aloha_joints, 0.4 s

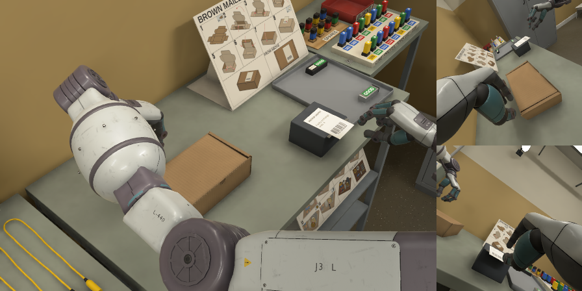R joints -14 64 -27 129 -68 -53 112, 481 -317 123, 79 -1 -61, 61 -1 79, 5, tips 22 40 152, 24 75 154, 9 54 90. L joints 69 21 -44 54 82 -86 -72, 822 129 153, 0 0 -100, 3 100 0, 20, tips 21 -38 153, 30 -78 154, 6 -78 154. Torso joints 557. Base. Camera 141 670 952, 48 -56 -68, -76 -65 0
[1.209, 0.362, -0.760, 0.941, 1.438, -1.506, -1.261, 0.17, 0.021, -0.038, 0.153, 0.030, -0.078, 0.154, 0.006, -0.078, 0.154, -0.249, 1.113, -0.467, 2.260, -1.192, -0.916, 1.959, 0.04, 0.022, 0.040, 0.152, 0.024, 0.075, 0.154, 0.009, 0.054, 0.090, 0.557, 0.000, 0.000, 0.000]

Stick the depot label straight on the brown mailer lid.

[1.209, 0.362, -0.760, 0.940, 1.438, -1.506, -1.261, 0.17, 0.021, -0.038, 0.153, 0.030, -0.077, 0.154, 0.006, -0.078, 0.154, -0.169, 0.977, -0.507, 2.074, -1.460, -0.876, 2.138, 0.10, 0.022, 0.035, 0.153, 0.023, 0.081, 0.155, 0.008, 0.054, 0.093, 0.557, 0.000, 0.000, 0.000]
